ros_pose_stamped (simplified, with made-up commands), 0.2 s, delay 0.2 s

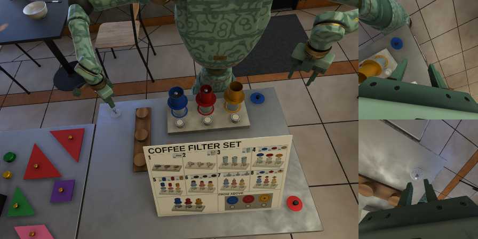R 375 -478 85, 0 0 -100, -68 -73 0, 29. L 360 265 203, -1 0 -100, 54 84 -1, 54. Base. Camera 912 -77 838, -51 -11 -85, -6 99 -9
right_pose: {position: {x: 0.3753, y: -0.4782, z: 0.0849}, orientation: {x: 0.931, y: -0.365, z: 0.000, w: 0.001}}
right_gripper: {position: 0.0294}
left_pose: {position: {x: 0.3599, y: 0.2650, z: 0.2034}, orientation: {x: -0.281, y: -0.960, z: 0.002, w: 0.004}}
left_gripper: {position: 0.0544}
base: {forward: 0.0000, left: 0.0000, turn_left: 0.000}

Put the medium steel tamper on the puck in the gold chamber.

right_pose: {position: {x: 0.3775, y: -0.4769, z: 0.0691}, orientation: {x: 0.931, y: -0.365, z: -0.002, w: 0.000}}
left_pose: {position: {x: 0.3600, y: 0.2652, z: 0.2033}, orientation: {x: -0.281, y: -0.960, z: 0.002, w: 0.004}}
base: {forward: 0.0000, left: 0.0001, turn_left: 0.000}
